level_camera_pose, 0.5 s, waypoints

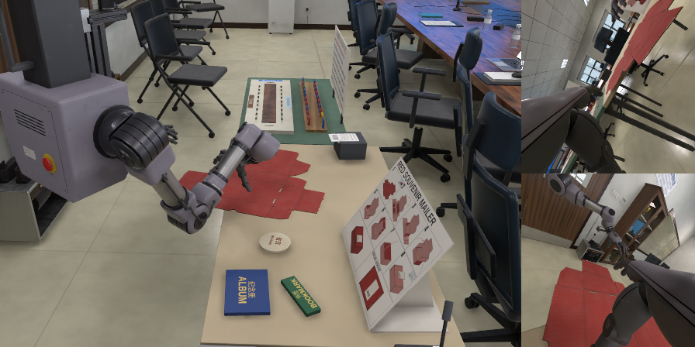R -86 796 1445, -15 98 17, -65 -22 73, 96, tips 15 -38 107, 29 132 104, 5 133 105, -19 133 101, -45 125 81. L -408 854 1799, 37 83 42, -93 37 9, 96, tips 15 38 107, 29 -132 105, 5 -133 106, -19 -133 102, -45 -124 83. Base. Camera 1664, 1 47 88, 100 -1 0
R479699611485598517435478573096t500500500i500500500m500500500r500500500l500500500 L398714700537583542407537509096t500500500i500500500m500500500r500500500l500500500 B500500500

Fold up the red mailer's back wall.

R478699611485598516435478573096t500499500l500500499 L398714699537583542407537509096 B526470408
